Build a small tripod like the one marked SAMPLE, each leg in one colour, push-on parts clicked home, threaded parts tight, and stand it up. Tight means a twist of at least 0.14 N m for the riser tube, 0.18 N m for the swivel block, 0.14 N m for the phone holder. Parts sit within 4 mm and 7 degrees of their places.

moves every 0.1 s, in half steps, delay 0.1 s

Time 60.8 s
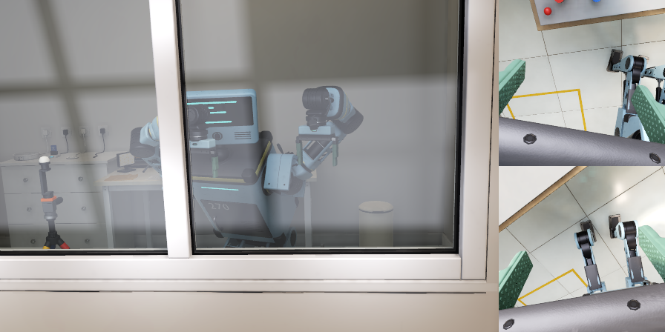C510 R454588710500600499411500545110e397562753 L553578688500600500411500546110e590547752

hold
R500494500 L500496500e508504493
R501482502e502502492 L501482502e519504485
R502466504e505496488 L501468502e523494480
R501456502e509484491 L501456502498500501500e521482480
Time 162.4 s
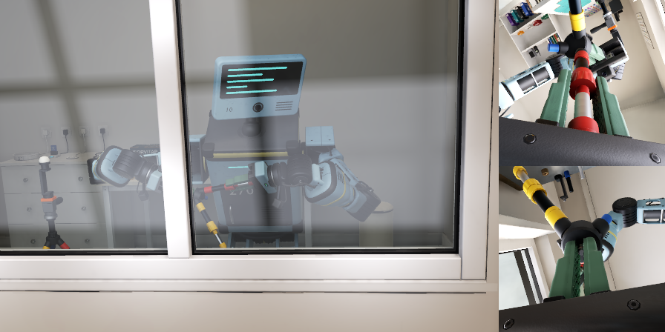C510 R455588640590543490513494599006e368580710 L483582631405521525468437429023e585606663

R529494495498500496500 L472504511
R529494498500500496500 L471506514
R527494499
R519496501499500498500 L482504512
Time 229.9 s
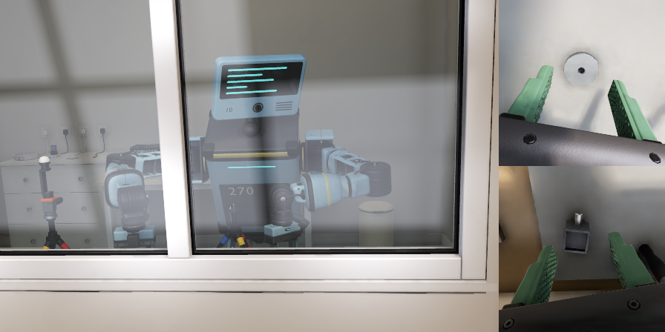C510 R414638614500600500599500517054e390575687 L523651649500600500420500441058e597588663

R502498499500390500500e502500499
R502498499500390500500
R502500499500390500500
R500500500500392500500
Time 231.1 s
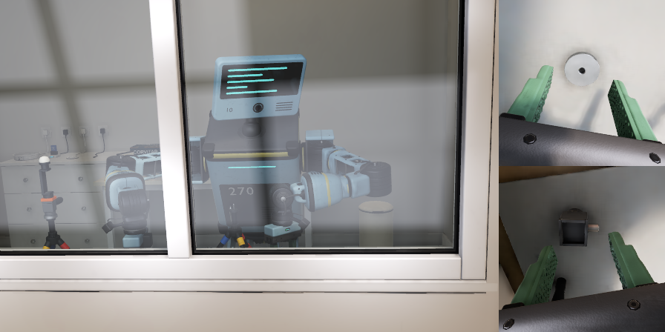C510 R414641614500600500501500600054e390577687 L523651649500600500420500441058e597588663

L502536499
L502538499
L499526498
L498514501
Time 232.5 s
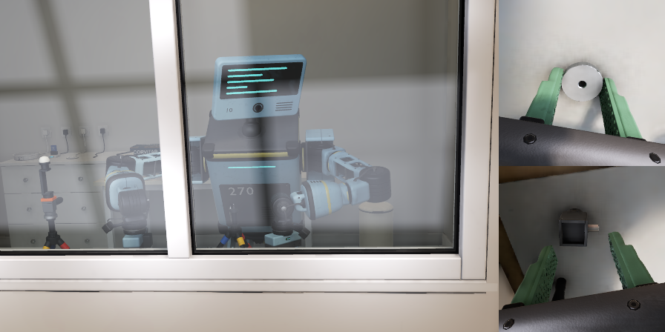C510 R414641615500600500501500600054e390577687 L523658649500600500420500441039e597592663

L483438498e488464491
L470414496e476452486
L461404496e466450484
L457402496e457450485
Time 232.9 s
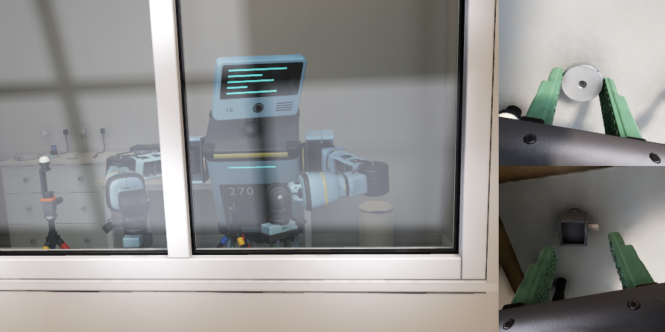C510 R414641615500600500501500600054e390577687 L519647648500600500419500441039e594586662

L456404495e454448487
L456404495
L456404495
L456404495
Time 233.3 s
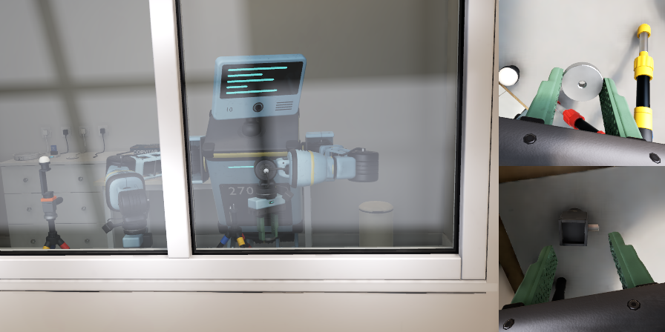C510 R414641614500600500501500600054e390577687 L510626647500600500419500441039e585575659

L456404495
L456404495499498498500
L451410495e444444506
L434436493e426452506
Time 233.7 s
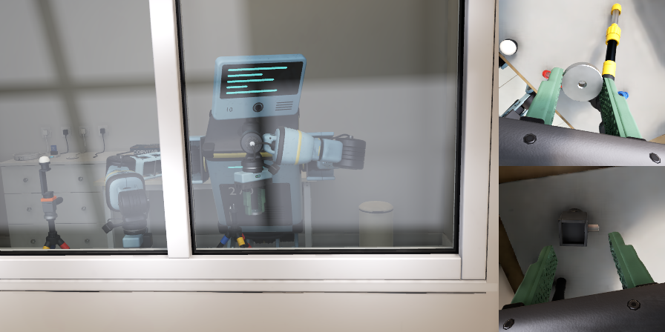C510 R414641614500600500501500600054e390577687 L500605646500600500420500441039e574565658

L424464491
R499500498 L448486492
L482498496
hold
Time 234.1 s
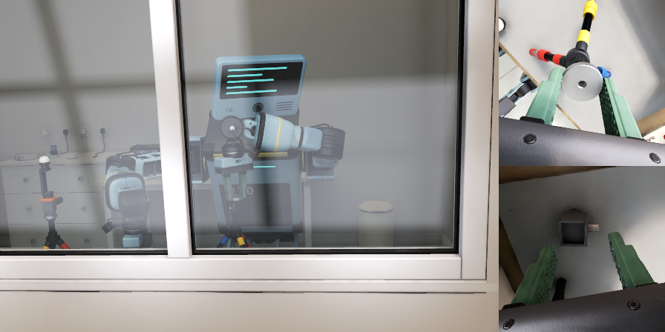C510 R414641614500600500501500600054e390577687 L487595644501600500420501441039e559558660

hold
L493506520
L485512535
L488518532
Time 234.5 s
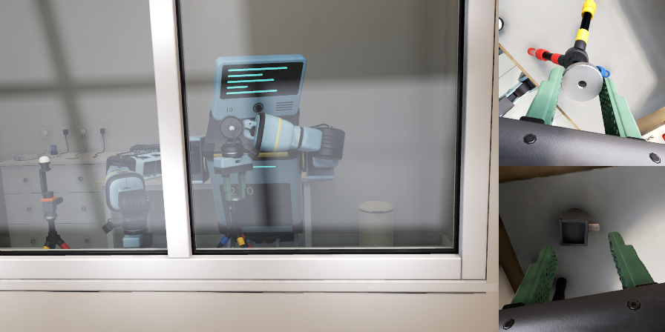C510 R414641614500600500501500600054e390577687 L487596646500600500420500440039e559558660

L494520515
L499520503
L500516500
L500510500
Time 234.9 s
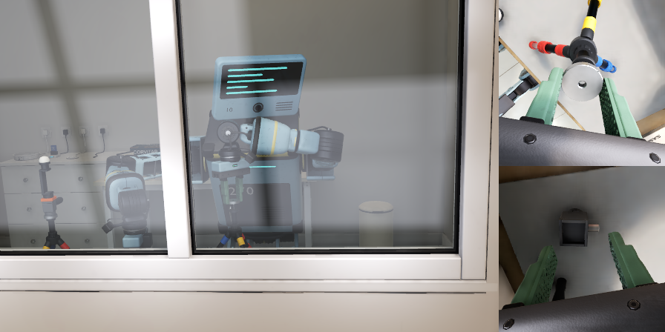C510 R414641614500600500501500600054e390577687 L485600650500600500420500440039e559560659

hold
hold
L500494500
L500480500
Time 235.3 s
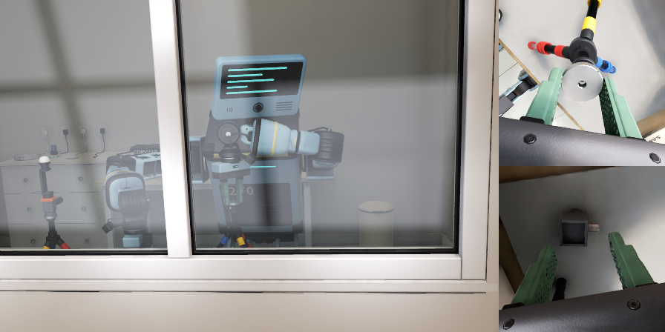C510 R414641614500600500501500600054e390577687 L485600650500600500420500440039e559560659

L500470500
L500470500e500470509
L500480500
hold
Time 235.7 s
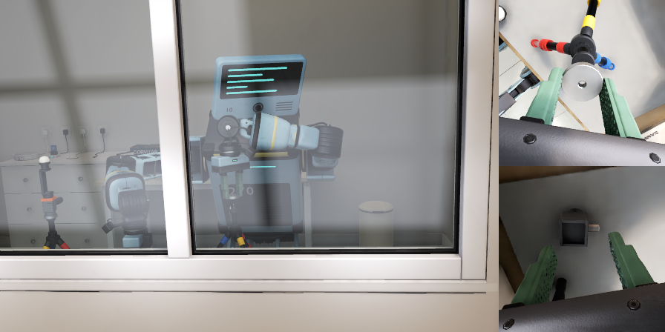C510 R414641614500600500501500600054e390577687 L485594650500600500420500440039e558557660

hold
L514506483
L524510469
L521508475
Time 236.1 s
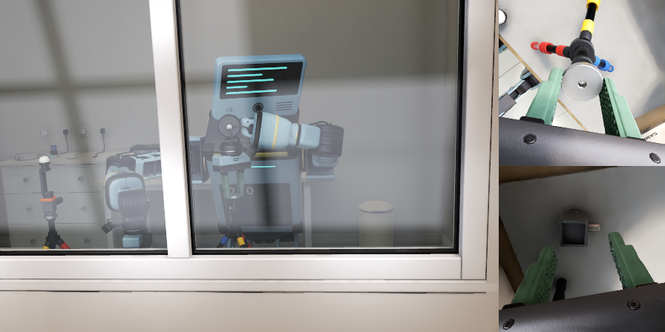C510 R414641614500600500501500600054e390577687 L487595648500600500420500440039e559556660

hold
hold
hold
hold
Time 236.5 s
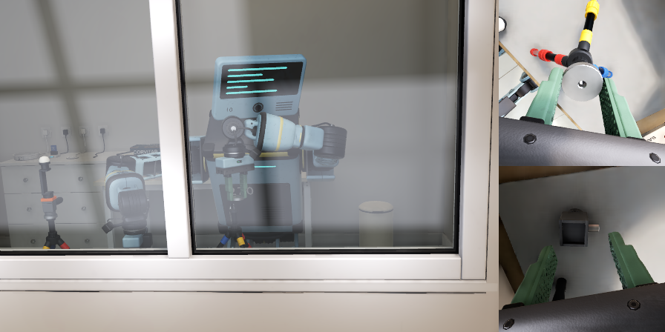C510 R414641614500600500501500600054e390577687 L488596646500600500420500440039e561557660

L499500498
L493502508
L481508524
L479514528
L486518517
